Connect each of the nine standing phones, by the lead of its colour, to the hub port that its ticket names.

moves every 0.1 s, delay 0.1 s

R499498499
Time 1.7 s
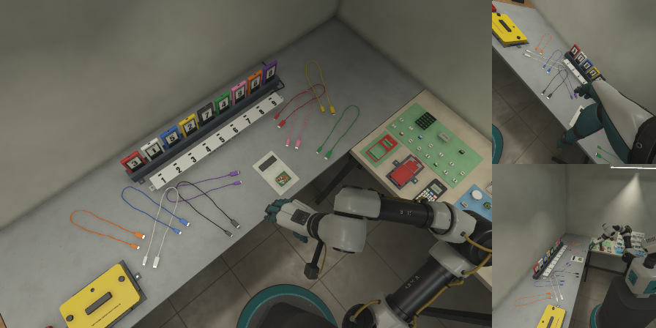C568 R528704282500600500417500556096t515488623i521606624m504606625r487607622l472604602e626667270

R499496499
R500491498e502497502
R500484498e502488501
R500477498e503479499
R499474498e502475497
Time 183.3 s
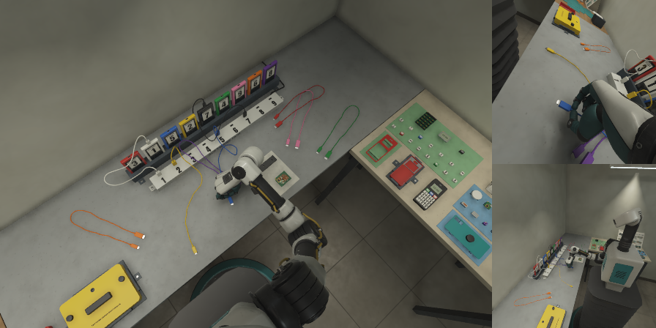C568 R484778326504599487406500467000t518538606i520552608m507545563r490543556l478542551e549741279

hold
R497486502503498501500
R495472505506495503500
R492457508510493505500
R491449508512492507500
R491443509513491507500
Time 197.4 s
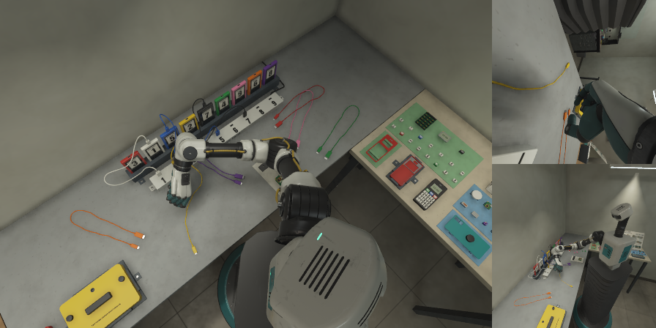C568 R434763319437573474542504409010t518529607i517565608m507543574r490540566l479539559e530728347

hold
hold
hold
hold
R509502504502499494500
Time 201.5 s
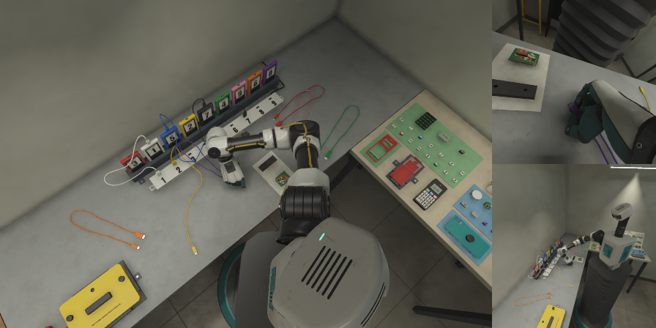C568 R496788348520598506532499405012t517528606i517567608m507543574r490540566l479539559e548715356

Ri501494499
R499501500t500499499i500499499
Rt500502498i500497498m500500498r500500499l500500499
Rt500505497i501495497m500500497r500500497l500500497
Rt500506498i501494497m500500497
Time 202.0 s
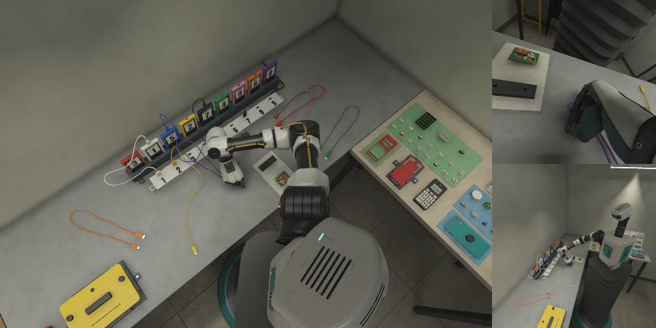C568 R496788348520598507532500405007t518531605i518563607m507543574r490540566l479539559e548715355

Rt501506498i501494498m500500497r500500497
Rt501506499i501494499m500500497r500500497l501501498
Rm500500497l501501498
Rt501506498i501494498m500500497r500500497l501501498
Rt501507498i501493498m500500497r500500497l500500498
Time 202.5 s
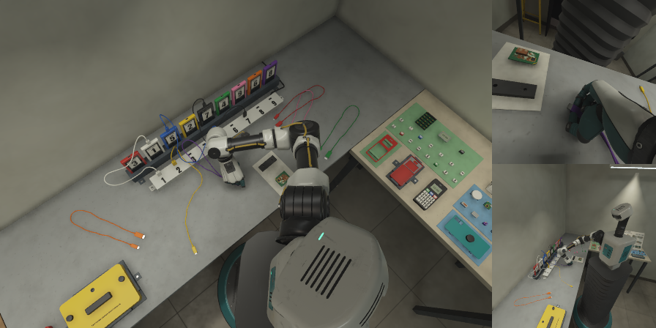C568 R496788348520598507532500405005t518533605i518561607m507544569r490540561l479540555e548715355

hold
Rm500500497r500501497l500500498
hold
hold
Ri501493497m500501498r499501499l500501499
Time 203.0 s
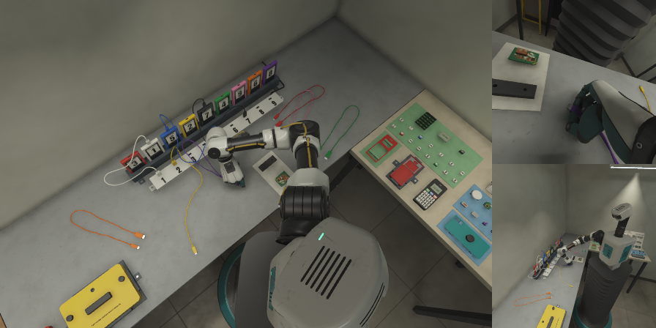C568 R496788348520598507532500405004t518533606i518561608m507544564r490541557l479541552e548715355

hold
hold
Rt501507497r500502499
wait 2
R499498499
R499496499
R498491500t501506497i501494497
R496485500t500504499i500497499
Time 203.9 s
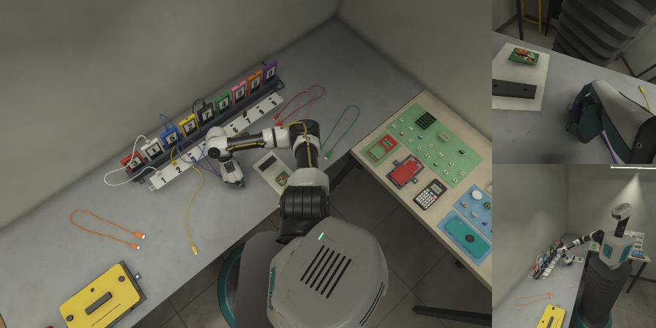C568 R496787348520598507532500405005t518533606i518561608m507545563r490543556l478542551e548715356

R493481500t500503499m500500501r500500501
R491481501r500499501l500500501
R490484502m500500502
R491487501r500499501
R495493500
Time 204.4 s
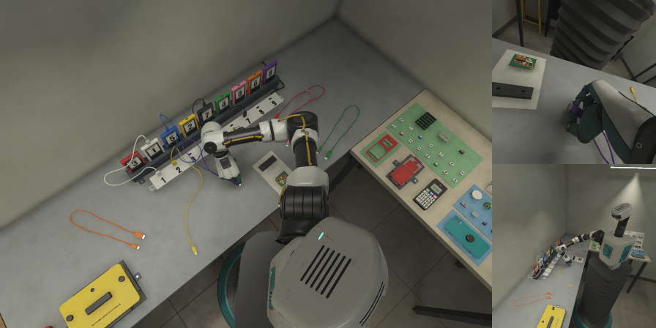C568 R492779349520598507532500405005t517533606i518561608m507545564r490542557l478542552e546709360

hold
hold
R500498499
hold
R495497495501501500500
R487495487502503502500
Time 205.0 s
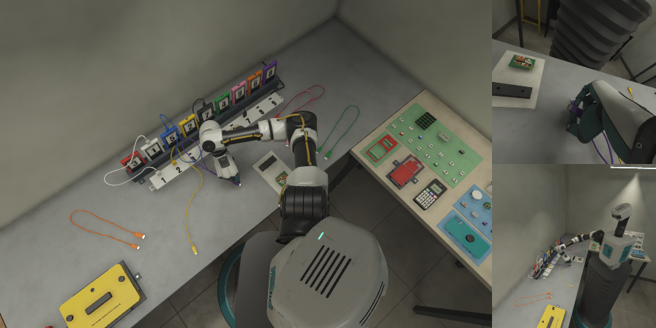C568 R491778349520598507531500405005t517533606i518561608m507545565r490542557l478542552e545709360

R478493476504507503500
R470490467506512505500
R465488462507516506500
R464487462507519506500
R465488463506520506500
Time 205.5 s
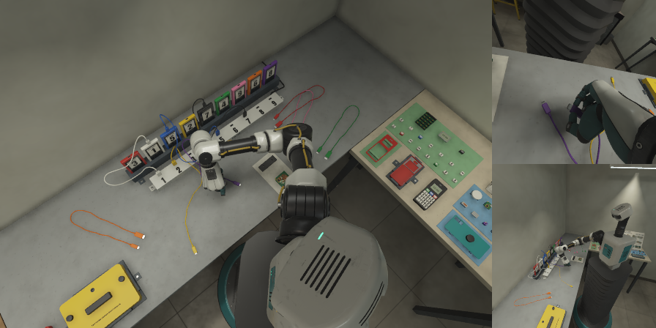C568 R477774335514598513512511401005t517533606i518561608m507545565r490542557l478542552e542718355

R468487465505520506500
R473488470503518505500
R480491479501514504500
R487494487500509503500
hold
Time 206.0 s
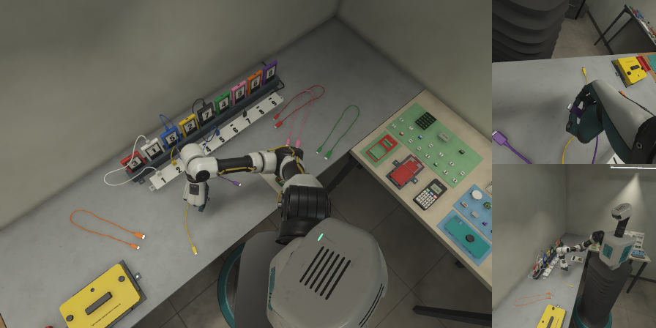C568 R463769320510598515480516403005t517533606i518561608m507545565r490542557l478542552e536733342

R499498498
hold
hold
B498498497
B493492489
B487485479
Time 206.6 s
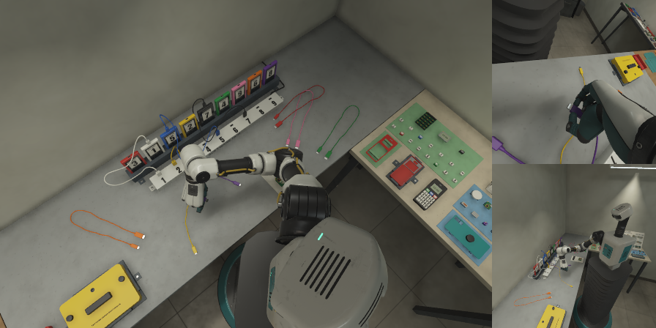C568 R462768320510598514478516404005t517533606i518561608m507545565r490542557l478542552e537734341

R503499501 B481479471
B478476468
B480478470
B485484477
B492491487
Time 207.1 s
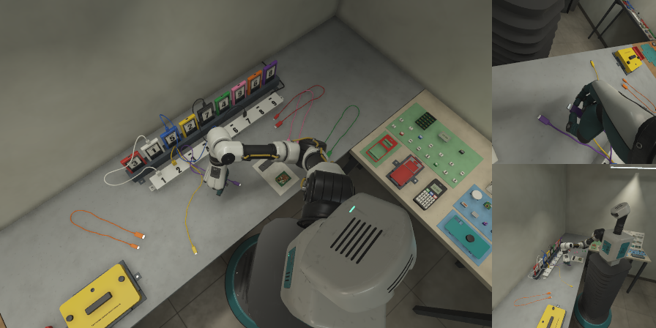C568 R483769337511599513469516406005t517533606i518561608m507545565r490542557l478542552e558733350

B496496493
B495493490
B490485480
B485478471
R507500505500500500500 B482475467
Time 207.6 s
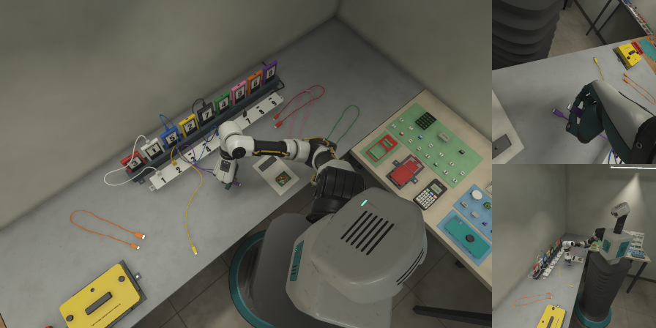C568 R490768342513598513464517408005t517533606i518561608m507545565r490542557l478542552e568734352

B482475469
B486480475
B492489485
hold
hold
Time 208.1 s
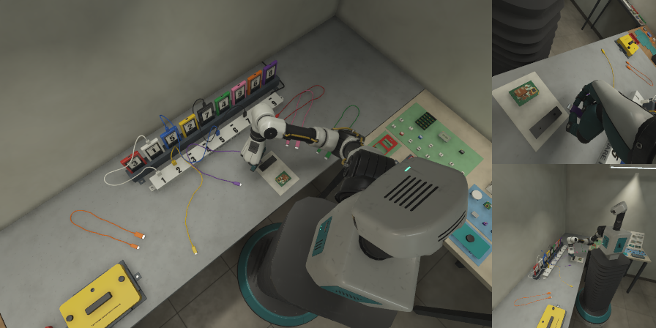C568 R514768358513598511454516412005t517533606i518561608m507545565r490542557l478542552e588735358

hold
hold
hold
hold
hold
